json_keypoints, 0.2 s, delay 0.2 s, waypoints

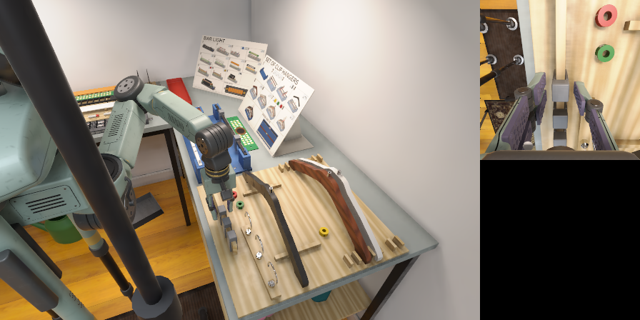R 504 -9 72, 0 0 -100, 100 -4 0, 38. Base. Camera 376 -520 681, 27 73 -63, 93 -37 -3
{"arm": {"points": [503.4, -8.2, 192.1, 474.5, -7.6, 72.1, 532.5, -9.8, 72.1]}, "base": [0.0, 0.0, 0.000]}

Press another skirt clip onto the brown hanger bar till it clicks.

{"arm": {"points": [503.5, -8.6, 186.1, 474.5, -7.3, 66.1, 532.5, -10.1, 66.1]}, "base": [-0.1, -0.4, 0.000]}
